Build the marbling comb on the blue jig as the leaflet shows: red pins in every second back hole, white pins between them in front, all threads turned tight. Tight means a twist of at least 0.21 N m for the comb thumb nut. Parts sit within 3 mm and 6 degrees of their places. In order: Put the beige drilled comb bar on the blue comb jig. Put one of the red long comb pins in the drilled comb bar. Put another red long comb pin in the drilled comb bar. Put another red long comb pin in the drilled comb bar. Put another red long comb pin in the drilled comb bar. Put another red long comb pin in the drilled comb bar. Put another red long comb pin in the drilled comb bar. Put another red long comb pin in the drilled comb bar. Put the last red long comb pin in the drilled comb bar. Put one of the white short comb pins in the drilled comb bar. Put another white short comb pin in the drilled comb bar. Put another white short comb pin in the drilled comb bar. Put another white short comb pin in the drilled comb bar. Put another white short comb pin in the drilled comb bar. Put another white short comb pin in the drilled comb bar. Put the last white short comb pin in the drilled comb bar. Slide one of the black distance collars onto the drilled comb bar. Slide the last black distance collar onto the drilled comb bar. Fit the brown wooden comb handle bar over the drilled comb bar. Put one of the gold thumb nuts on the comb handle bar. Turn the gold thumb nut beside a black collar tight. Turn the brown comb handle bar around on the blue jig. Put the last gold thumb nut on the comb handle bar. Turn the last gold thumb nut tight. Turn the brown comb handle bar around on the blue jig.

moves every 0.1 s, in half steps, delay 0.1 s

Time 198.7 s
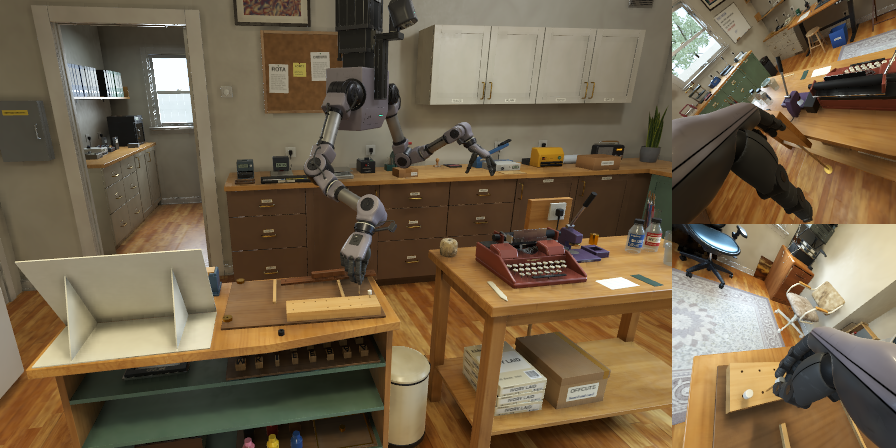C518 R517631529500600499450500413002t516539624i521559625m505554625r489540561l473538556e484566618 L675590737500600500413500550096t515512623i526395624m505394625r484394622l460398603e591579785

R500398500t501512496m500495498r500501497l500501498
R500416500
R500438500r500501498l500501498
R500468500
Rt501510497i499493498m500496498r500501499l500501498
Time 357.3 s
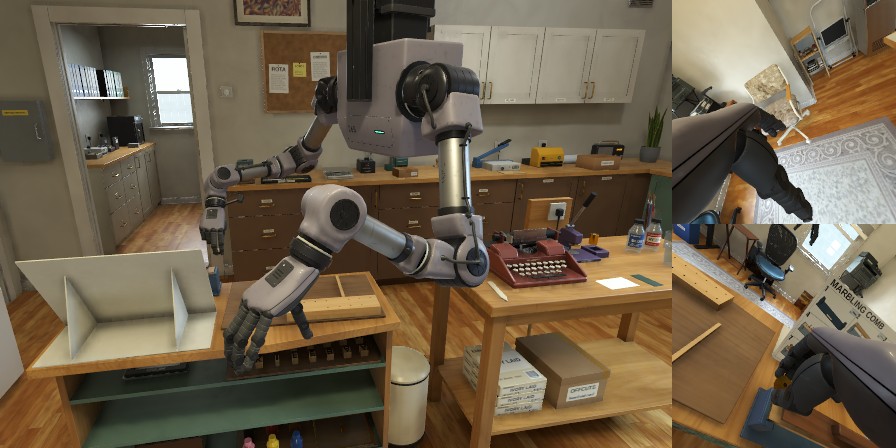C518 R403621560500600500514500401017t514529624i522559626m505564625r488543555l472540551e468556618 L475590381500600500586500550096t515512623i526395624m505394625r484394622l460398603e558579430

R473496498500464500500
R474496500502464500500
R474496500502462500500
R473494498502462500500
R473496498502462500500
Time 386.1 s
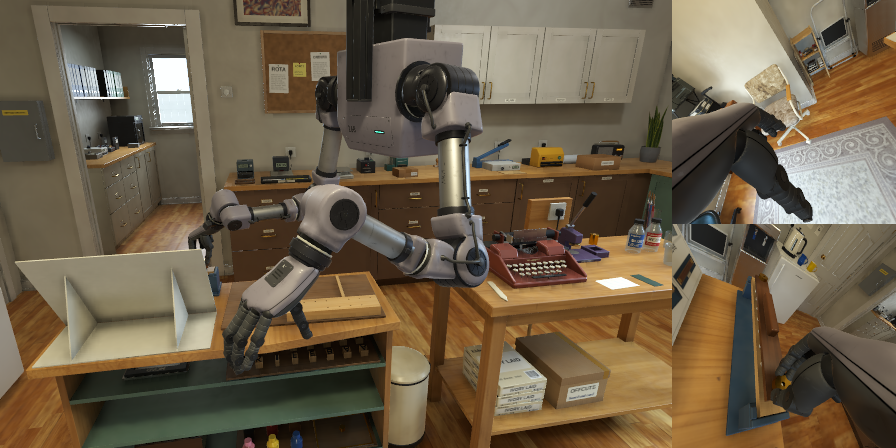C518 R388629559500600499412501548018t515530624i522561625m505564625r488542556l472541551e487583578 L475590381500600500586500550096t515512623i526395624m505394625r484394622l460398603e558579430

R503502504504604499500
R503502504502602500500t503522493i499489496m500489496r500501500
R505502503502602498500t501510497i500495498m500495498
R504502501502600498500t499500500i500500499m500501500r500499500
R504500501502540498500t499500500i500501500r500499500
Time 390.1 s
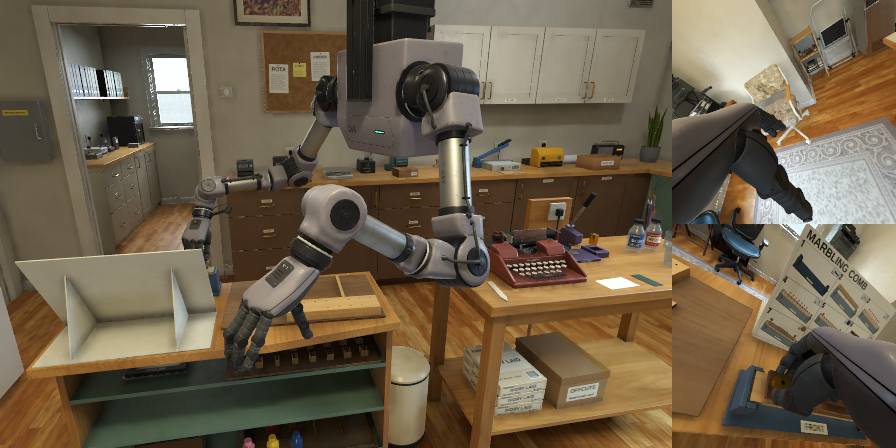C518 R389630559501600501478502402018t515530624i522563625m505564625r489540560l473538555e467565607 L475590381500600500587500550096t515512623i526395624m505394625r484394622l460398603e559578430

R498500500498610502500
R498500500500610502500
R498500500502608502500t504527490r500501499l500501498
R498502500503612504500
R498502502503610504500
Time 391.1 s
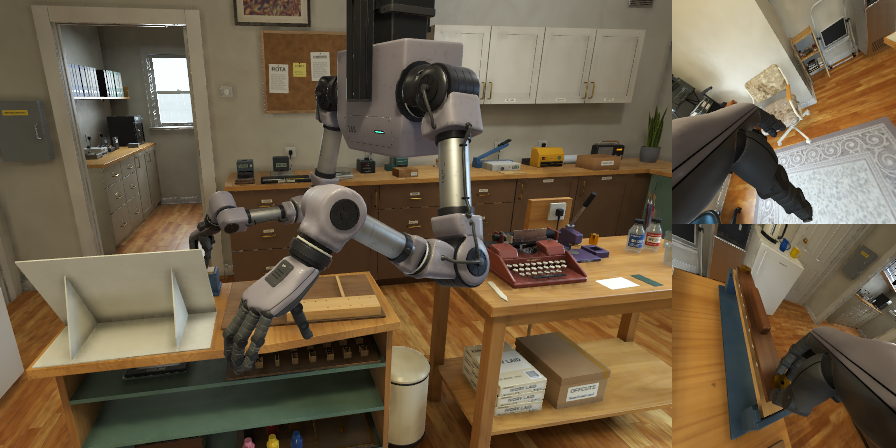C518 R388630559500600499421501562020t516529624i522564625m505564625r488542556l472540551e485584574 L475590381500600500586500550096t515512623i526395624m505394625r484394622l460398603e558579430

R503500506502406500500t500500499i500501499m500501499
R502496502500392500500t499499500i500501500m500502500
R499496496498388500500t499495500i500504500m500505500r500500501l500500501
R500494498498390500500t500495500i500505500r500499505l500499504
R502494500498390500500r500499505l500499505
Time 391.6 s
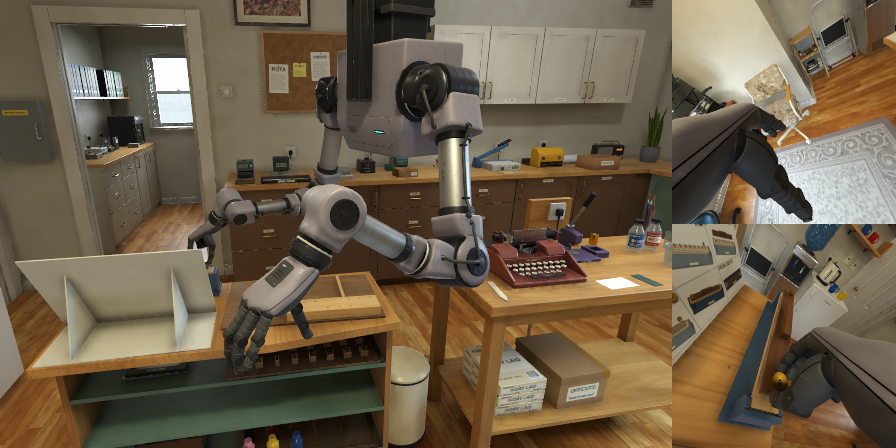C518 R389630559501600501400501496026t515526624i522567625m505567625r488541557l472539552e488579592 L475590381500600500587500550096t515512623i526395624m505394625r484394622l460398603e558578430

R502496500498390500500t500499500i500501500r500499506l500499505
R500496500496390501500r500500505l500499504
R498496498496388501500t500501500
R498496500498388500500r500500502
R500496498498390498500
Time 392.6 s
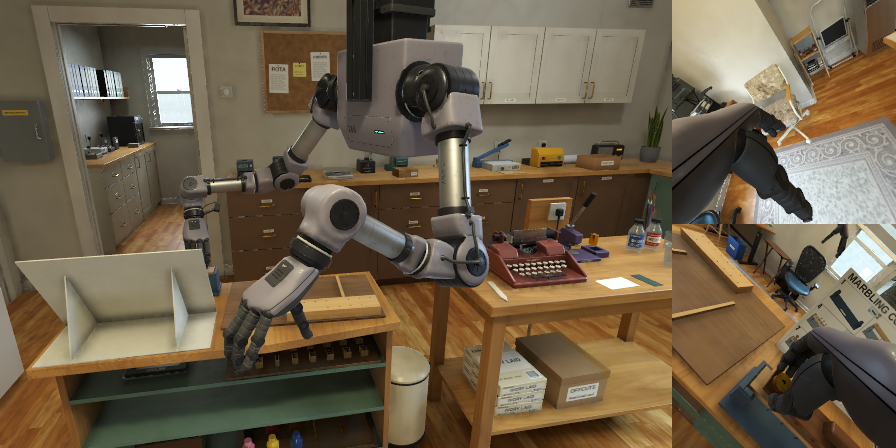C518 R389630560499600500546501411031t515524624i522569625m505570625r489540566l473537559e453565591 L475590381500600500586500550096t515512623i526395624m505394625r484394622l460398603e558579430

R499498496500464498500t500504500i500495500m500496500
Rt500504500i500495500m500496500
Ri500495500m500496500
Rt500502500i500499500m500499500
R500500500500512500500t501513496i500494498m500495498r500500498l500500499
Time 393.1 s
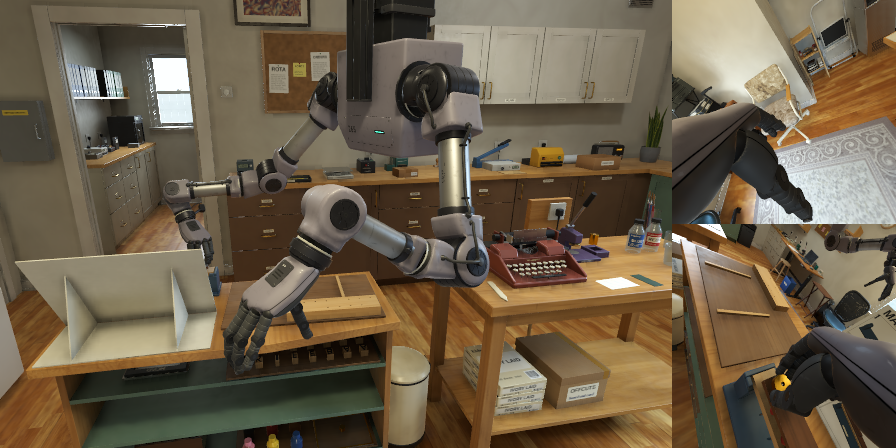C518 R389630560500600500574500433021t515528625i522563626m505565625r489540566l473537559e446564580 L475590381500600500586500550096t515512623i526395624m505394625r484394622l460398603e558579430

R498500498500530500500t502524492i499489496m500491496r500500497l500500497
R498500498500544500500t503528489i499487495m500488494
R498500498500550500500t503526490r500500497
R500500498500554500500t503527490i499486495m500486494r500500497l500500498
R498500498500554500500l500500498
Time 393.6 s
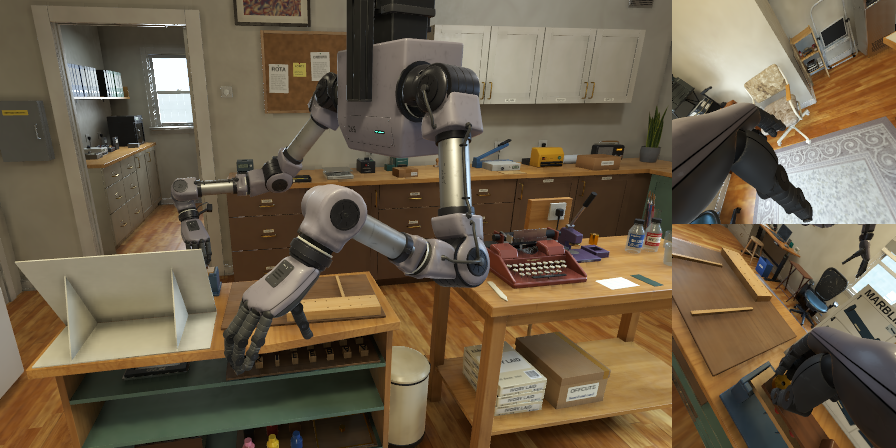C518 R389630560501600500553500415018t515530624i522562625m505564624r489540563l473537556e451565588 L475590381500600500587500550096t515512623i526395624m505394625r484394622l460398603e558578430

R498500498498554502500r500500497l500500498
R498500498498554502500l500501498
R498500500498552502500
R496500501500554500500m500487495r500501498l500501498
R496500501500554500500
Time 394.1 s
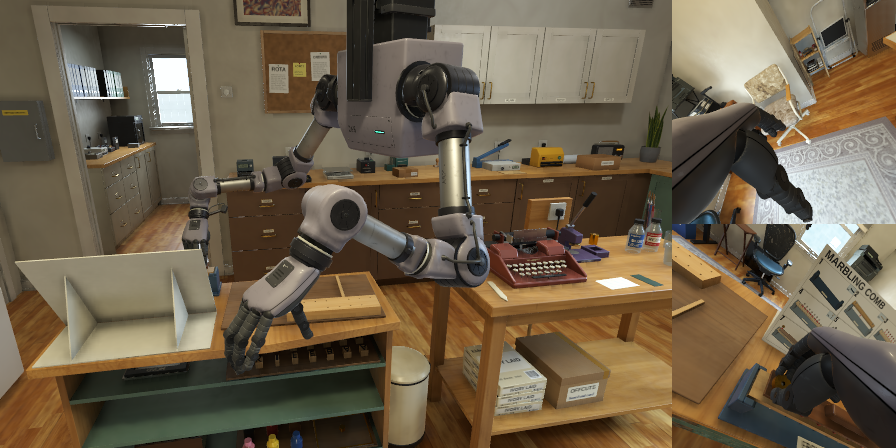C518 R390630559500600500505500400018t515530624i522562625m505564625r489540559l473538553e461565602 L475590381500600500586500550096t515512623i526395624m505394625r484394622l460398603e558578430

R496500499500554502500
R496500501500554502500r500501499l500501499
R496500501500554502500
R496500501500554502500
R498500500500554502500
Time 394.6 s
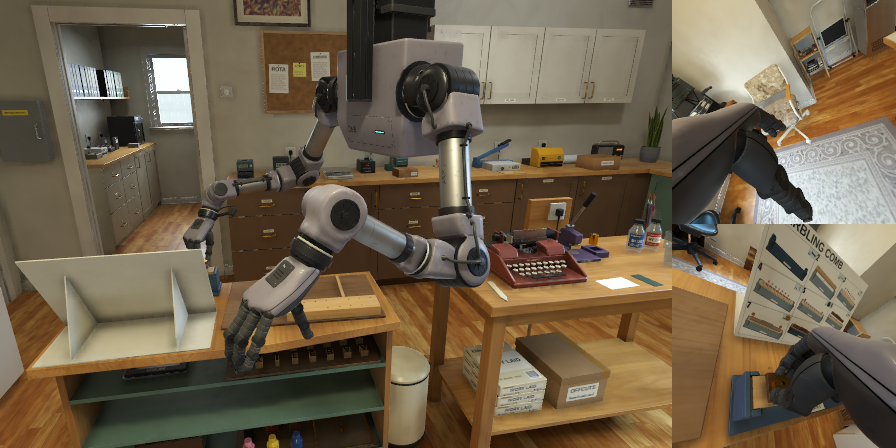C518 R389630559501600500456500410018t515530624i522562625m505564625r488542556l472539551e472565609 L475590381500600500586500550096t515512623i526395624m505394625r484394622l460398603e558578430

R496500501500556500500
R496500501500556500500
R496500501500554502500
R498500500502554502500
R498500502502554500500
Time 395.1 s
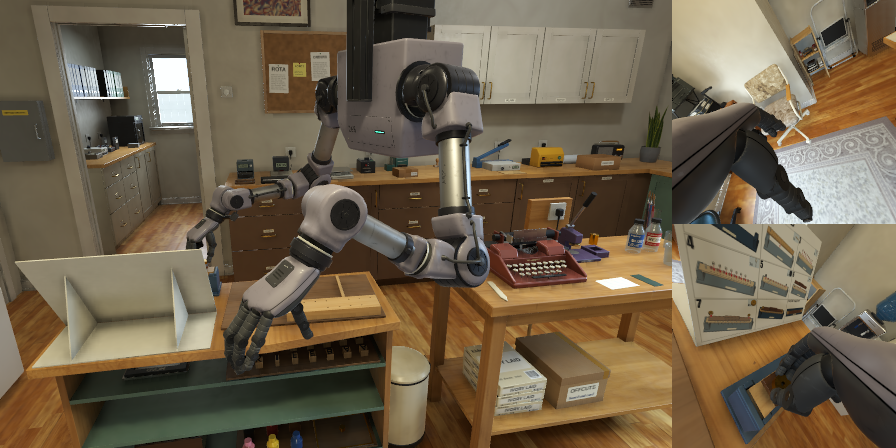C518 R389630559500600499418500443018t515530624i522561625m505564625r488542556l472540551e482571606 L475590381500600500586500550096t515512623i526395624m505394625r484394622l460398603e558579430

R498500502500554500500
R498500502500554500500
R498502502502554500500
R498502502502554500500
R500502502502556500500
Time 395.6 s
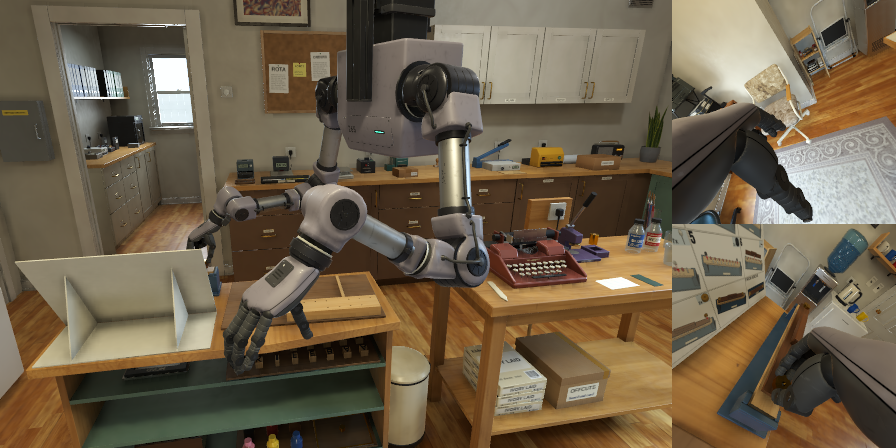C518 R389630559500600499401500489017t514530624i522561625m505564625r488542556l472540551e488578595 L475590381500600500586500550096t515512623i526395624m505394625r484394622l460398603e558579430

R500502502502544500500
R500502502502530500500
R500500502500500500500t507527490i499488496m500485494r500501499l500501500
hold
hold
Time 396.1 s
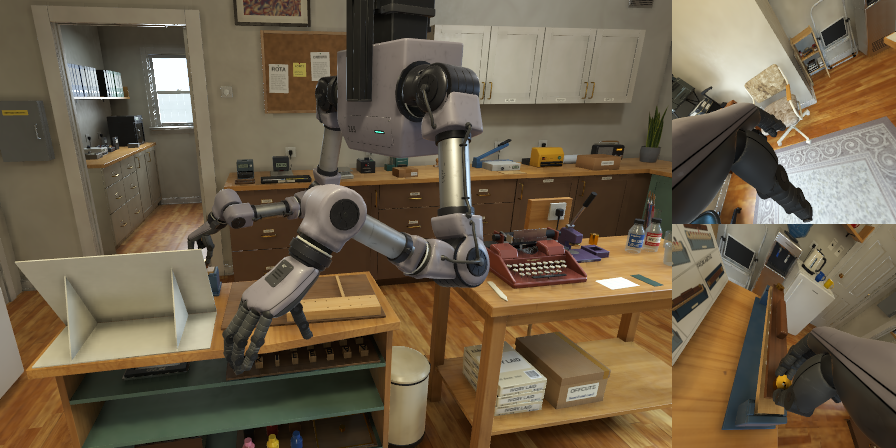C518 R389630559500600499402500519017t512530624i522561625m505565625r488542556l472540551e489582586 L475590381500600500586500550096t515512623i526395624m505394625r484394622l460398603e558579430

hold
hold
Rt506525491
R501500504502498500500t503513496i500494498m500493497
R501500508502488500500t499500500i500501500m500500501
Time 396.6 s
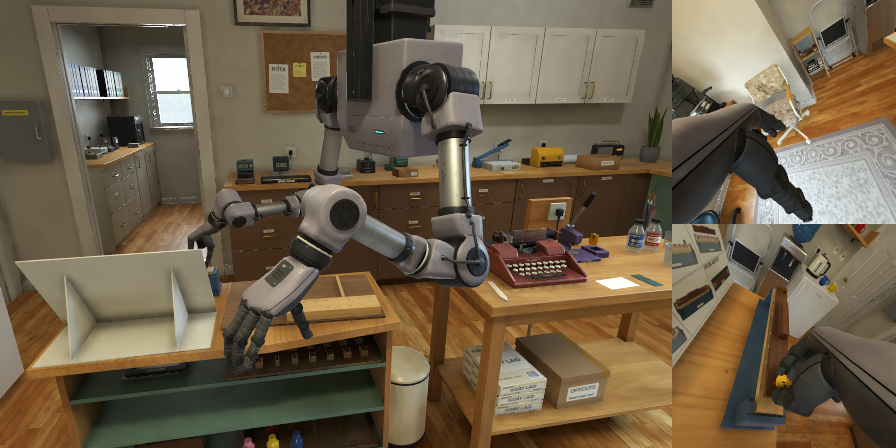C518 R389630559500600499401500516018t513530624i522561625m505565625r488543555l472540551e489581587 L475590381500600500586500550096t515512623i526395624m505394625r484394622l460398603e558579430

R501498506502450500500t500499500m500501500
R501498506500412498500
R501498504500392498500t499500500i500500499m500501500
R500498502498386500500t499500500i500500499m500502500
R502498500496390501500t500496500i500503500m500505500r500499501l500500501
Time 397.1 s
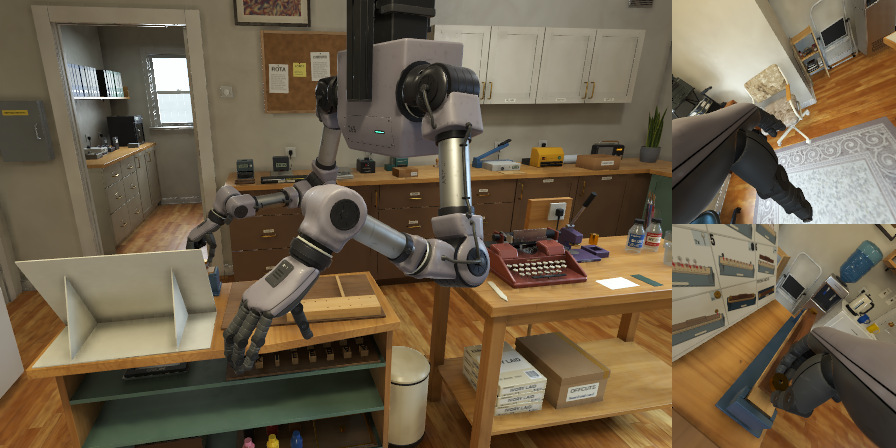C518 R389630560501600501407501463023t513528624i522565626m505566626r488543555l472540551e485574601 L475590381500600500587500550096t515512623i526395624m505394625r484394622l460398603e558579430

R502498500498390498500t501494500i501506500m500505500r500499505l500499504
R500496500498390498500t501495500m500503500r500499506l500499504
R500494498496388499500t501498500r500500506l500499504
R500494498496388499500r500499505l500499504
R499496496496386499500t501501500i500499500r500499504l500499503
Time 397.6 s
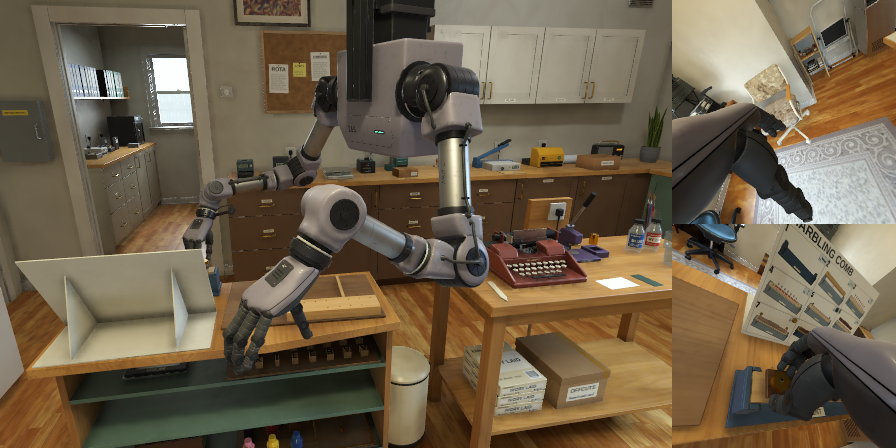C518 R389630560500600502481502402034t514522624i523572625m505571626r488542561l472539555e466564607 L475590381500600500586500550096t515512623i526395624m505394625r484394622l460398603e558579430

R499498496498386498500r500499503l500499503
R499500496500392498500t501502500m500498500r500499502l500499502
R499500496500428498500t500505500i500496500m500494500
R499500496500468498500t500505500i500495500
Rt500505500m500494500
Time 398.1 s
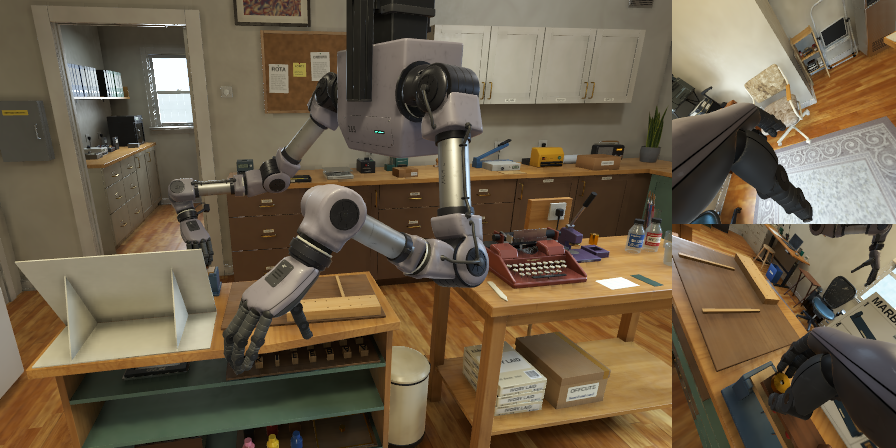C518 R389630560500600500566500425030t515524624i523570625m505569626r489540566l473538560e448565583 L475590381500600500586500550096t515512623i526395624m505394625r484394622l460398603e558579430

Rt500504500i500495500m500494500
R500500498500498500500t500504500i500495500m500499499
R500500500500500500500t500499500i500495500
R500500500500512500500t500506498i500498499m500495498
R500500500500524500500t501518494i499493497m500489496r500500498l500500498
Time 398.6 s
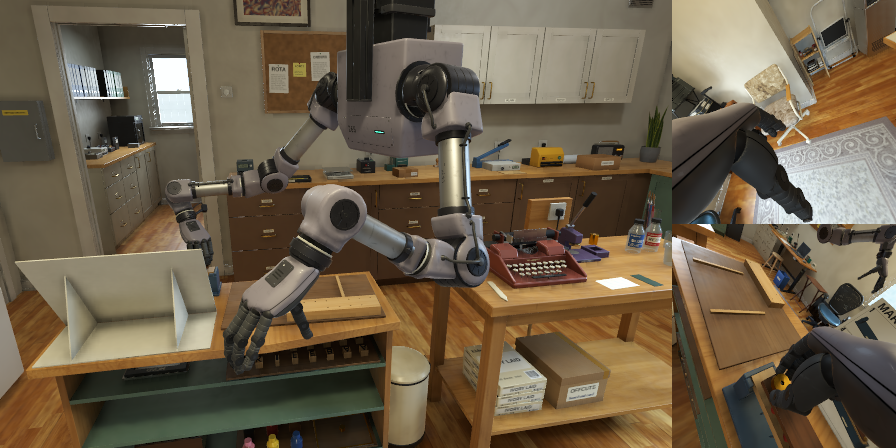C518 R389630560500600500568500427022t515527625i522564626m505565625r489540566l473538560e448565583 L475590381500600500586500550096t515512623i526395624m505394625r484394622l460398603e558579430

R498500500500530500500t502525491i499490496m500486495r500500497
R498500498500534500500t503523492r500500497l500500497
R498498498500534500500t505526491i499490497m500485494r500500497
R500498500500532502500t506528489i499488496m500483493r500500497l500500498
R498498500498520502500t507531487i499487496m500481492r500500497l500500498
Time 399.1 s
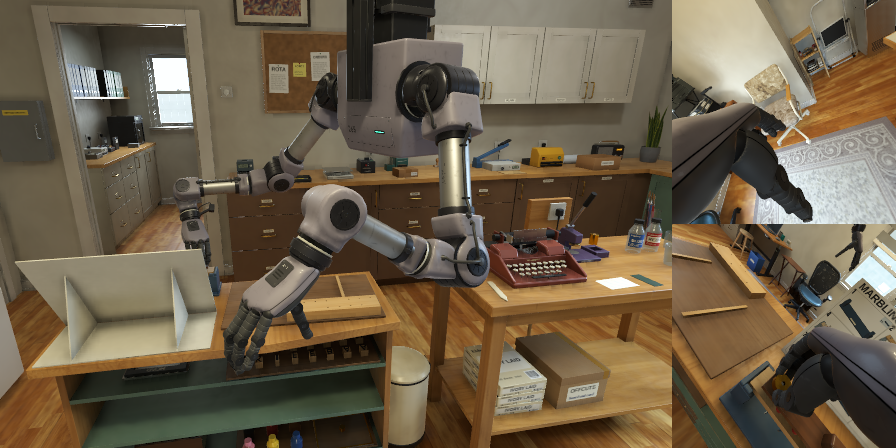C518 R389630560501600501548500412019t512530624i522562624m505565626r489540563l473538557e452565589 L475590381500600500586500550096t515512623i526395624m505394625r484394622l460398603e558579430

R498498500498510500500t508531487r500500497l500500498
Rt509531487r500501497l500500498
Rr500501497l500501498
hold
R498500500500514500500i499487495r500501498l500501498
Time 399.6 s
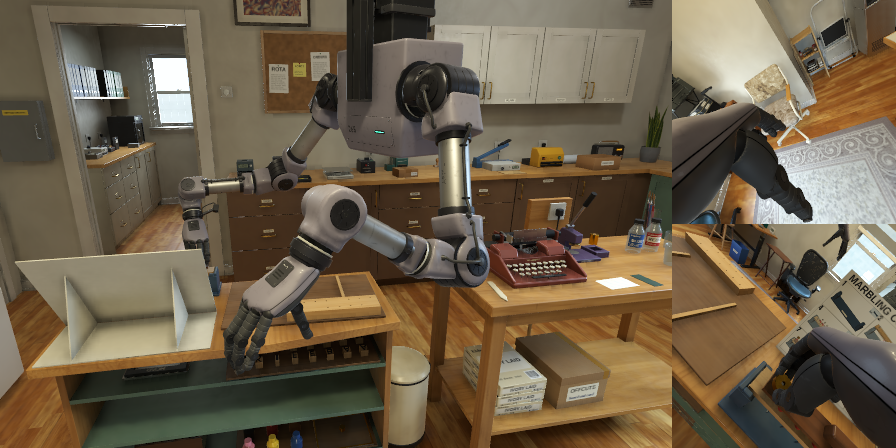C518 R390630560501600500539500408018t512530624i522562625m505565626r488541558l473538554e454565593 L475590381500600500586500550096t515512623i526395624m505394625r484394622l460398603e558579430

R498500500500528500500
R498498500500524502500
Rt509531487r500501500l500501499
R498500500500502500500
hold
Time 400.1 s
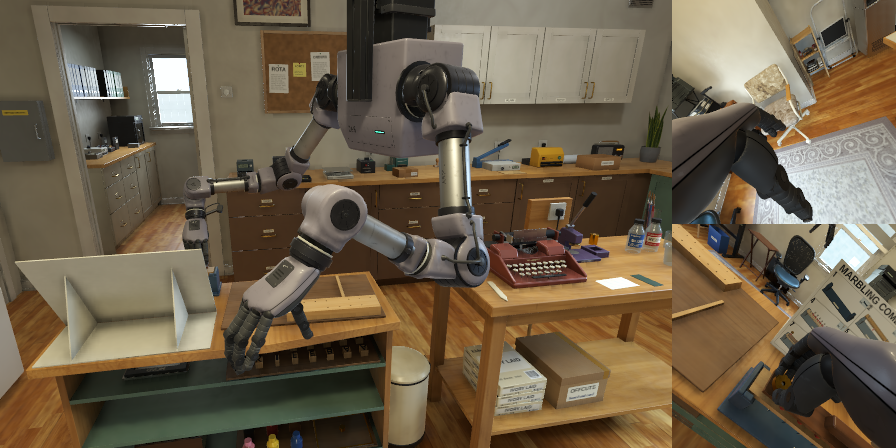C518 R390630560500600500527500404018t513530624i522562625m505565626r488542556l472539552e457565597 L475590381500600500586500550096t515512623i526395624m505394625r484394622l460398603e558579430

hold
Rt507525491i499490496m500484493
R498498500t503510498i500496499m500494498
Rt499500500i500501500m500500501
Rt500499500m500501500
Ri500501500
Rt501500500m500501499
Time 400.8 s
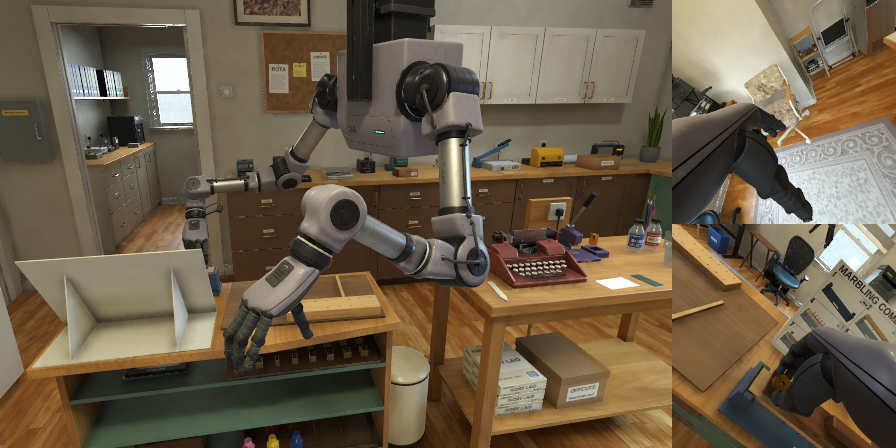C518 R389630560500600500527500404022t513528624i522564625m505567627r488543556l472540551e457565597 L475590381500600500586500550096t515512623i526395624m505394625r484394622l460398603e558579430

Rt501498500i500502500m500502500
Rt501494499i501507500m500506499r500499502l500499502
Rt501493500i501510500m500506499r500499505l500499504
Rt501495500m500504499r500498506l501498505
Ri500502500m500501500r500498506l500499505
Rt501500500r500499505l500499504
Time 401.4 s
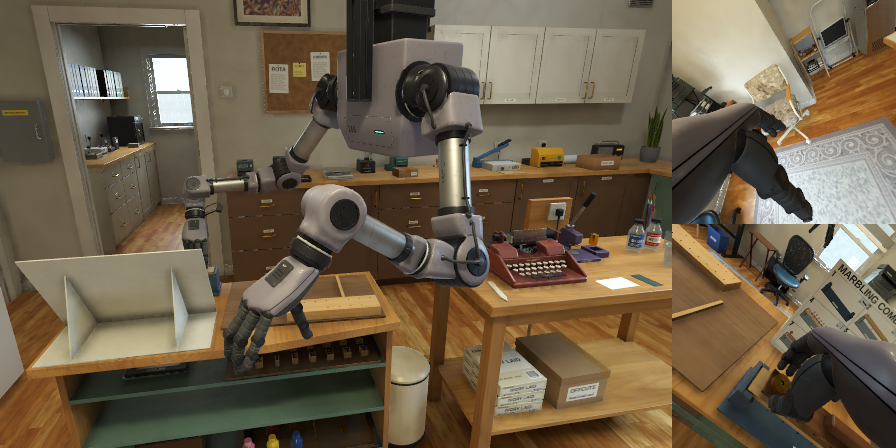C518 R389630560500600500526500404037t514521624i523574625m505573625r489541562l473538556e456565597 L475590381500600500586500550096t515512623i526395624m505394625r484394622l460398603e558579430

hold
hold
R500498500t500501500m500498500r500500501l500500501
R498478500t500502500
R496454503500504500500t501510498i500496499m500495498r500500499l500500499
R485438509500514500500t500501500i500498500m500499500r500500501l500500501
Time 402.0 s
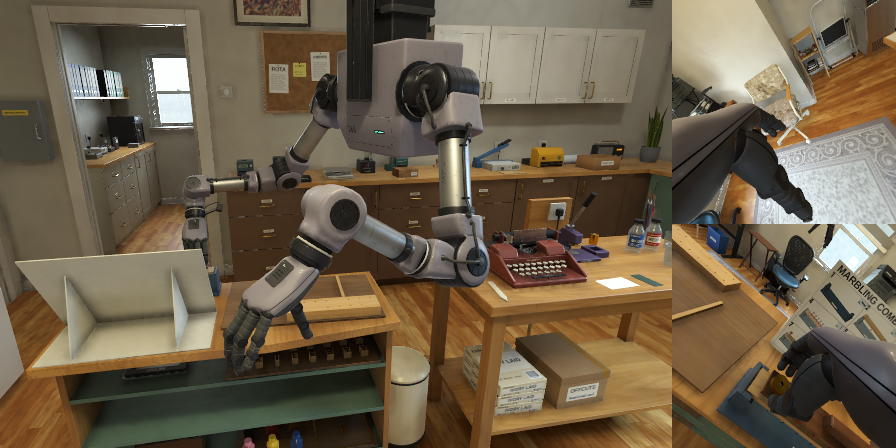C518 R389628559500600500526500404035t515522624i523572625m505571625r489540566l473538559e456565598 L475590381500600500586500550096t515512623i526395624m505394625r484394622l460398603e558579430

R472430513500524500500t500505499i500497500m500497499r500500499l500500499
R462430517500530500500t499496501i500500501m500501501r500500501l500500501
R463434519500532500500
R468454516500528500500i500501500m500502501
R478482512500520500500m500501500
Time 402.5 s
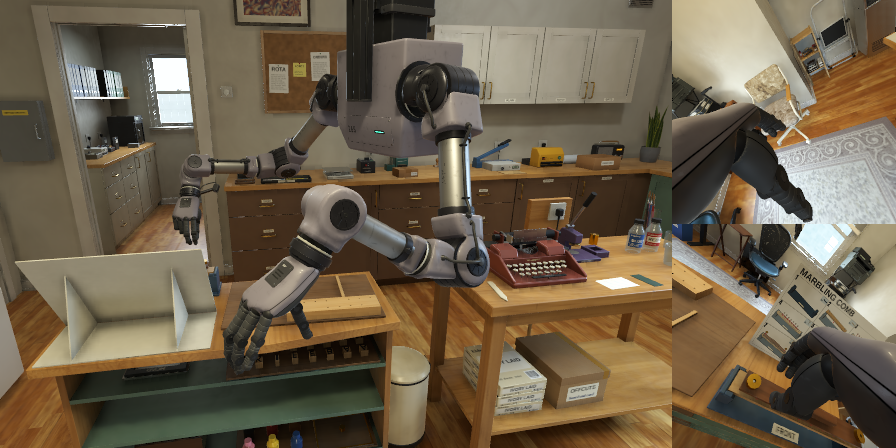C518 R382610563500600500505500400030t515525624i523570625m505569625r489540566l473537559e455556609 L475590381500600500586500550096t515512623i526395624m505394625r484394622l460398603e558578430

R489498504498510500500
R496500503
hold
hold
hold
